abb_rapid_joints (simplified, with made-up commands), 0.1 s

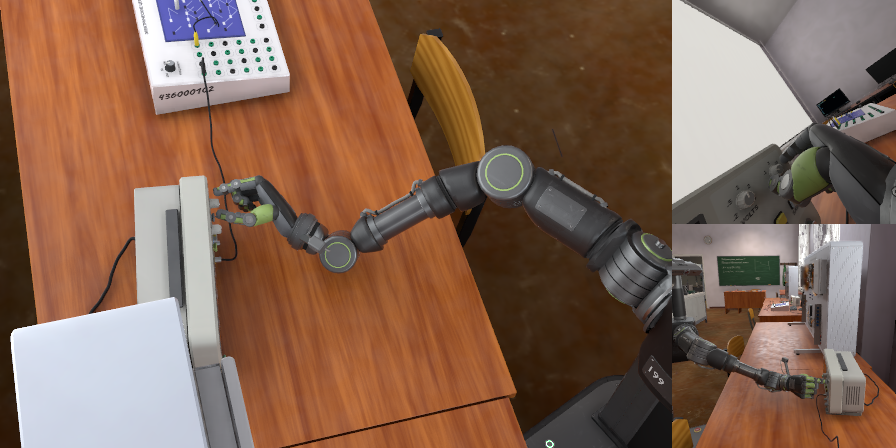R joints 122 82 28 71 -20 58 25, 500 -673 120, 90 -44 -3, -41 -85 34, 12, tips 17 31 113, 18 69 113, 6 50 70, -12 46 63, -26 44 58. Torso joints 583. Camera 975 199 1575, -35 -42 -84, -81 59 4
MoveAbsJ [121.8,82.2,28.1,71.5,-20.1,57.6,24.7], v10, fine, tool0;
g_MoveTo 12.4;
Set_thumb [16.7,30.8,112.6];
Set_index [18.3,69.0,112.9];
Set_middle [6.3,49.8,70.3];
Set_ring [-11.8,46.2,63.0];
Set_little [-25.9,44.2,57.7];
Set_torso [582.7];

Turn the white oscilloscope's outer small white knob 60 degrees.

MoveAbsJ [120.6,80.4,27.9,69.9,-18.6,57.4,25.7], v80, fine, tool0;
g_MoveTo 3.7;
Set_thumb [17.1,39.2,110.3];
Set_index [19.2,61.9,112.0];
Set_middle [6.3,49.8,68.9];
Set_ring [-12.3,46.1,62.2];
Set_little [-25.9,43.6,56.9];
